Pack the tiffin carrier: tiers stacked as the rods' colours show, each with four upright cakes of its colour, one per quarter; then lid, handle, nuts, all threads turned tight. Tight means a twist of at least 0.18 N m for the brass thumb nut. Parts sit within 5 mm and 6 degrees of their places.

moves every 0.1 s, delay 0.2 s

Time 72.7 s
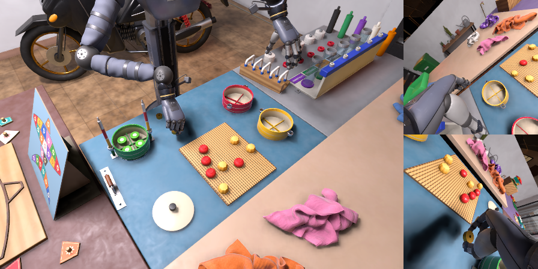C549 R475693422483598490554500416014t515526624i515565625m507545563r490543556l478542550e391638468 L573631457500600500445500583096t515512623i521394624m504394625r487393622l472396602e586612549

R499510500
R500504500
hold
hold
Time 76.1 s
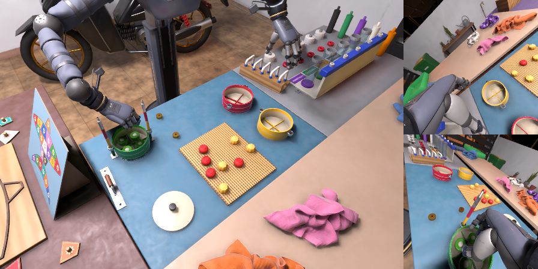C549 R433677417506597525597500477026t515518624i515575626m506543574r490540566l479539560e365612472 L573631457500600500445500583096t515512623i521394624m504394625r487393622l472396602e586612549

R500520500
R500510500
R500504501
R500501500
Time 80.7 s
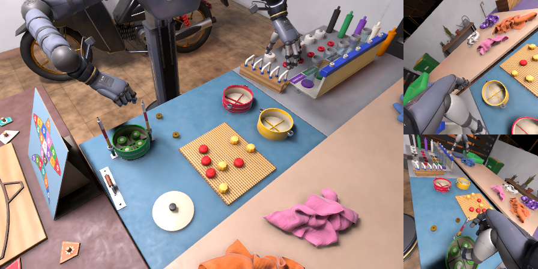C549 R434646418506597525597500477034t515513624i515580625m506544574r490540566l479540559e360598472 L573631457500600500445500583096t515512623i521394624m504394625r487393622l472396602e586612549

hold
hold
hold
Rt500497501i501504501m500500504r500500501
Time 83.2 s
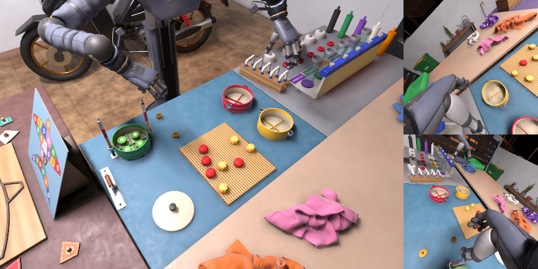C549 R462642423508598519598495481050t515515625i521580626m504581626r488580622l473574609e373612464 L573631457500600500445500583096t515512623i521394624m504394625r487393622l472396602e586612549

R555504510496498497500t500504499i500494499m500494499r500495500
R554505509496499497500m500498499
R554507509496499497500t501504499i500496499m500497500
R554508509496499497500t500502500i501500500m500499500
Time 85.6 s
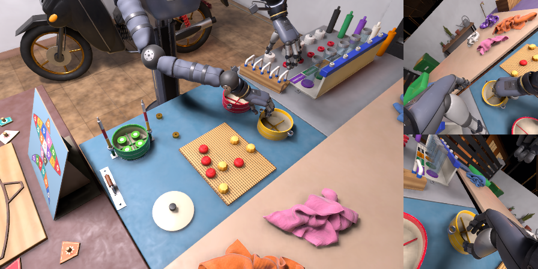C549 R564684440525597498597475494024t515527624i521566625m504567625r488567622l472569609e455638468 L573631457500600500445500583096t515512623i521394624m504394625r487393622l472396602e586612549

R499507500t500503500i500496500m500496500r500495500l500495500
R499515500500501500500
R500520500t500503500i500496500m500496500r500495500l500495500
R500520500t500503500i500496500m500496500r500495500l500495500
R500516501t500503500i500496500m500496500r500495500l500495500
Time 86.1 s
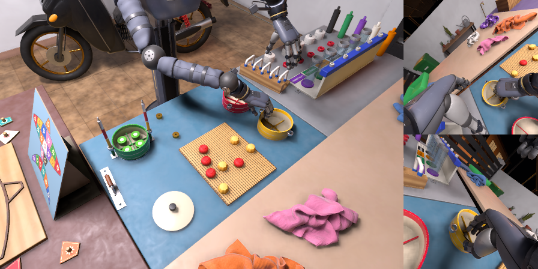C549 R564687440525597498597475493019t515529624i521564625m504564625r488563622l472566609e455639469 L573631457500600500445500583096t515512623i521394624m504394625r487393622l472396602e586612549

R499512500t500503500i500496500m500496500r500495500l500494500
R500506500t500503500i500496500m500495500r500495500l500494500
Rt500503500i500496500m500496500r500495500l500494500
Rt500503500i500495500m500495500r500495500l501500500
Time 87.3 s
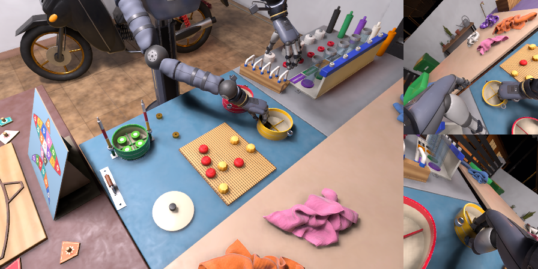C549 R564695440524597498597475493000t516540623i521554625m504551623r488551622l473557609e457640471 L574631457500600500445500583096t515512623i521394624m504394625r487393622l472396602e586612549

Rr501494497
hold
R500498500
hold
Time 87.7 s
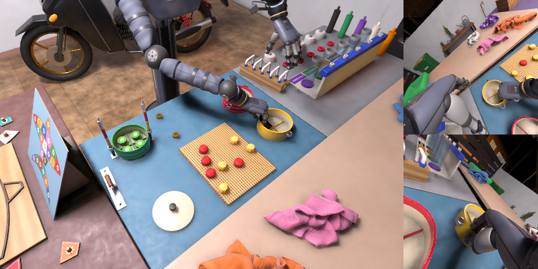C549 R564695440524597498597475493000t517540623i521554625m504550623r488549621l473555609e457640471 L574631457500600500445500583096t515512623i521394624m504394625r487393622l472396602e586612549

hold
hold
R500489500
R499478500e491495490
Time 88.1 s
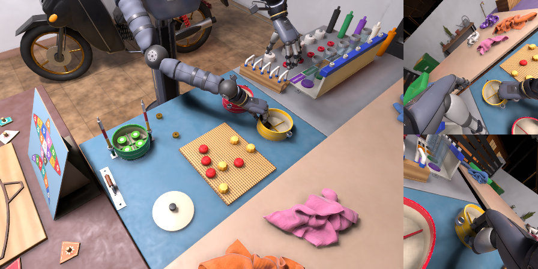C549 R564694440524597498597475493000t517540623i521554625m504550623r488549621l473555609e457640471 L574631457500600500445500583096t515512623i521394624m504394625r487393622l472396602e586612549

R493467499500502499500e482495486
R485461499500505499500t501534481i498475487l501499500
R475458498500509499500
R467460497500511500500
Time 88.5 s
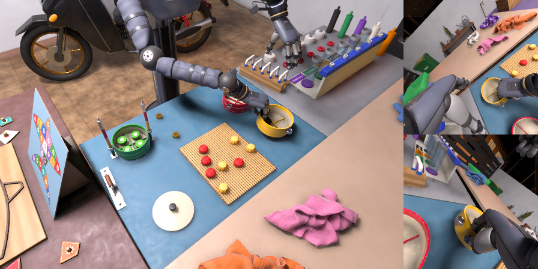C549 R562684440525597498596475491000t517540623i521555625m504550623r488549621l473555609e454638468 L574631457500600500445500583096t515512623i521394624m504394625r487393622l472396602e586612549

R462463496500513500500
R459466496500514500500
R457469496500515500500
R456471495500516500500
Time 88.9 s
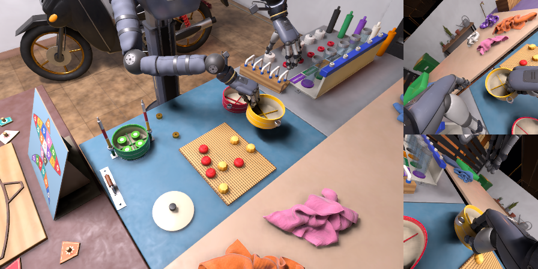C549 R548668438524597493593475474000t517540623i521554625m504550623r488549621l473556609e439639463 L574631457500600500445500583096t515512623i521394624m504394625r487393622l472396602e586612549

R454473495500516500500
R453475495500516500500
R453477495500516500500
R452478495500516500500
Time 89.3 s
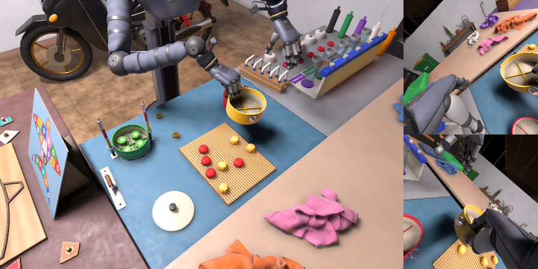C549 R529656436522597488585475453000t517540623i521554625m504550623r488549621l473556609e423641462 L574631457500600500445500583096t515512623i521394624m504394625r487393622l472396602e586612549

R452479495500517500500
R451480495500517500500t500534481m501492496
R451481495500517501500
R450482495500517501500
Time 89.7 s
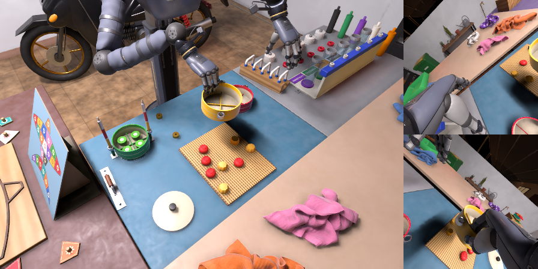C549 R508646433519597483570474434000t517540623i521554625m504550623r488549621l473556609e410640463 L573631457500600500445500583096t515512623i521394624m504394625r487393622l472396602e586612549

R450483494500518501500
R450484494500518501500
R450485494500518501500e469486504
R449487494500517500500
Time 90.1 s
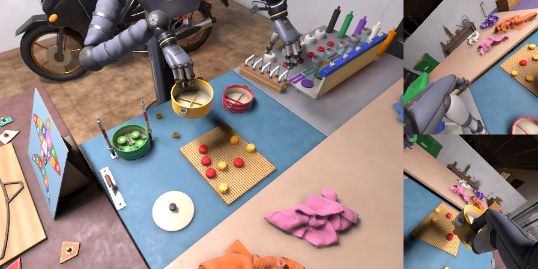C549 R487639430514597479551475418000t517540623i521554625m506550623r488549621l473556609e397637464 L573631457500600500445500583096t515512623i521394624m504394625r487393622l472396602e586612549

R448488494500518501500
R448490494500518501500t499533482l500498499
R449492494500518501500
R450495495500518501500
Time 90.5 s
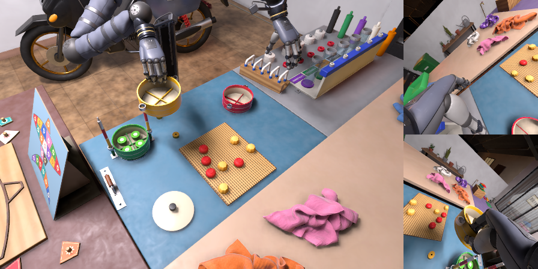C549 R465633427508597476528475407000t517540623i521554625m506550623r488549621l473556609e384630467 L573631457500600500445500583096t515512623i521394624m504394625r487393622l472396602e586612549

R455499495500516501500
R462504496500513501500
R474508497500509501500
R486510498500505501500e489495509
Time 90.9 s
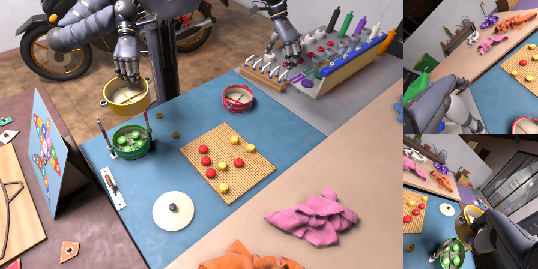C549 R444632425502597475505475403000t517540623i521554625m506550623r488548621l473555608e370623473 L573631457500600500445500583096t515512623i521394624m504394625r487393622l472396602e586612549

R494507499
R498503500499501500500
hold
hold
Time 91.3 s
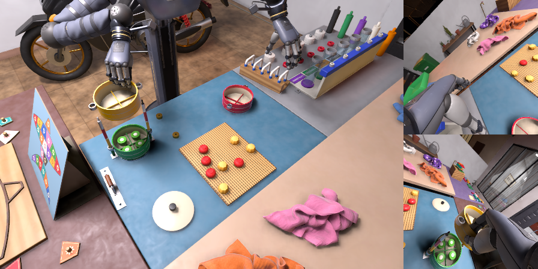C549 R439635424500597475498475403000t517540623i521554625m506550623r488548621l473555608e364621477 L573631457500600500445500583096t515512623i521394624m504394625r487393622l472396602e586612549

R500499500
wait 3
R500503501497501501500t498533482i498474486m499492495
R501508502495502502500
R501517503495501502500
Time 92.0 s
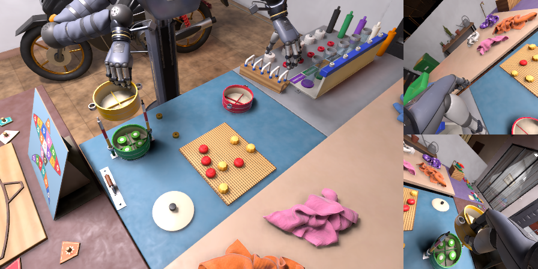C549 R439636424500597475498475403000t517540623i521554625m506550623r488548621l473555608e364621478 L573631457500600500445500583096t515512623i521394624m504394625r487393622l472396602e586612549

R501524502496501501500
R501528501
R500526500
R500519501
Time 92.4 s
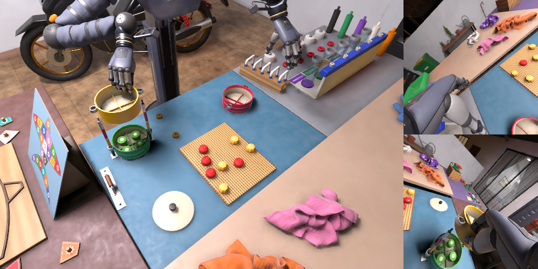C549 R439643424498595469496469405000t516540623i520554625m504549623r488548621l473555608e364624480 L573631457500600500445500583096t515512623i521394624m504394625r487393622l472396602e586612549

R500512501
R500506500e499499501
R500503501
hold
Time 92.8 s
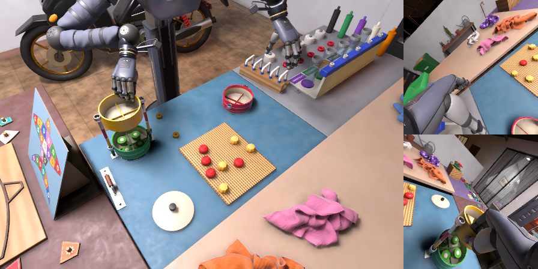C549 R439651424498595469496469405000t516540623i520554625m504549623r488548621l473555608e364627484 L573631457500600500445500583096t515512623i521394624m504394625r487393622l472396602e586612549

hold
Rt497533482l500499500
hold
hold
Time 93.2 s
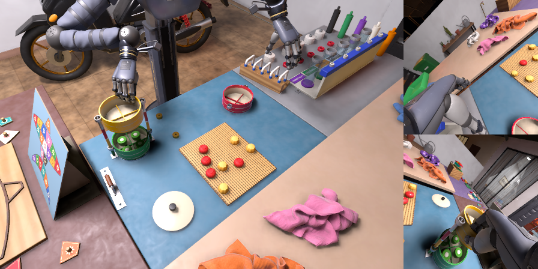C549 R439653424498595469496469405000t516540623i520554625m504549623r488548621l473555608e363627484 L573631457500600500445500583096t515512623i521394624m504394625r487393622l472396602e586612549

R500503500
R500509500
R501515500499501500500
R501519501
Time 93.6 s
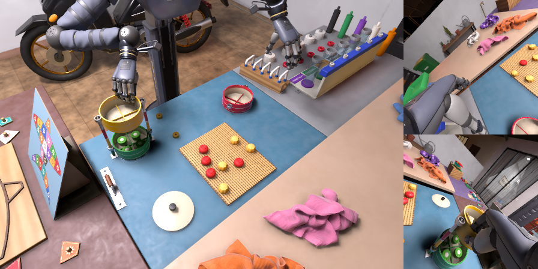C549 R439653424498595469496469405000t516540623i520554625m504549623r488548621l473555609e363627484 L573631457500600500445500583096t515512623i521394624m504394625r487393622l472396602e586612549

R500525501
R500530501
R500531501e501510509
R500530500e502508507
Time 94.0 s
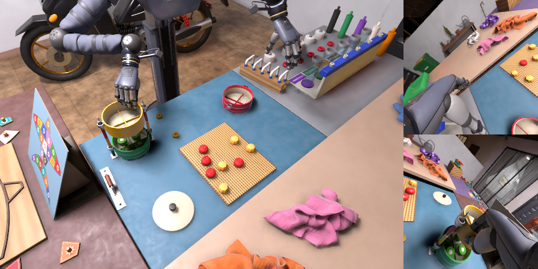C549 R439662424497595469495468405000t516540623i520554625m504549623r488548621l473555609e364631487 L573631457500600500445500583096t515512623i521394624m504394625r487393622l472396602e586612549

R500526500
R500521501
R500514501
R500509500
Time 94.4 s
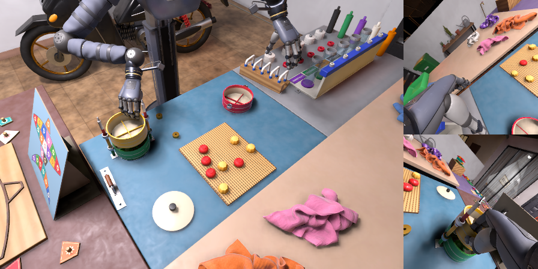C549 R439675424497595469495468405000t516540623i520554625m504549623r488548621l473555609e365635491 L573631457500600500445500583096t515512623i521394624m504394625r487393622l472396602e586612549

R500504500t497532483r501496498l501498500
hold
hold
R500499501
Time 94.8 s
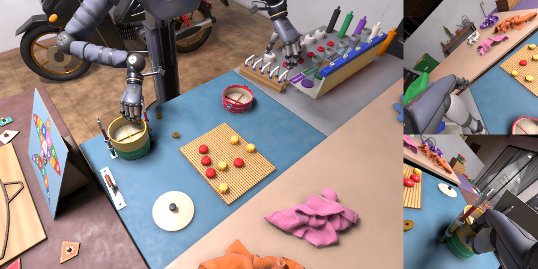C549 R439680424498595469495468405000t516540623i520554625m504549623r488548621l473555609e365637492 L573631457500600500445500583096t515512623i521394624m504394625r487393622l472396602e586612549

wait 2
Rt498525488i499480490m501494496r500497499
R500499500t498509497i500493497m500498499r500499500l500499500
R500498500t500499500i500501500m500501500r500501500l500501500
R500496500t500498500i499502500m500502500r500502500l500502500
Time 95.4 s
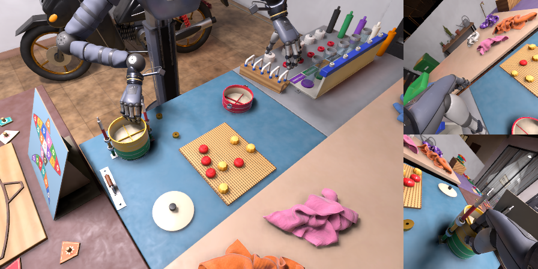C549 R439680424498595469495468405000t516539623i521554625m505549623r488549621l473555609e365637493 L573631457500600500445500583096t515512623i521394624m504394625r487393622l472396602e586612549

R500489500t499497500i499503500m500503500r500504500l500503500
R500480500t499497500i500504500m500504500r500504500l500505500
R500467500t499491500i500509500m499512501r501510500l500507500
R500457501t499493501i501507500r500508499l500507500e495483485
